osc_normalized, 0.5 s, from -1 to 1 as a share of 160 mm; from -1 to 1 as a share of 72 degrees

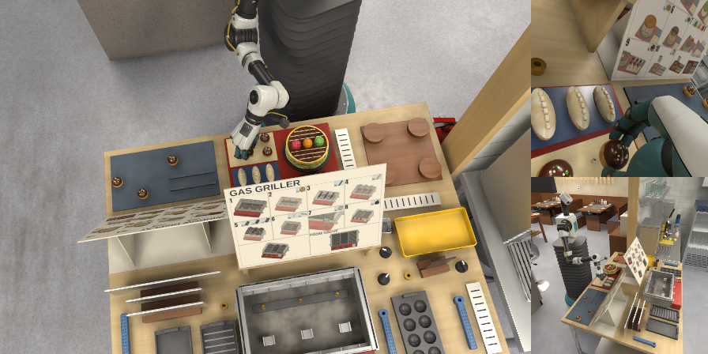R 428 -443 61, 0 0 -100, 46 -89 0, 28, tips 15 25 124, 24 68 125, 6 68 125, -10 43 56, -22 42 51. Base. Camera 1090 -641 1538, -35 13 -93, 41 91 -2

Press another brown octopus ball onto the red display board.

[0.025, 0.048, -0.005, -0.003, 0.003, 0.024, 0.72, 0.000, 0.000, 0.000, 0.000, 0.000, 0.000, 0.000, 0.000, 0.000, 0.000, 0.000, 0.000, 0.000, 0.000, 0.000, 0.000, 0.000, 0.000]
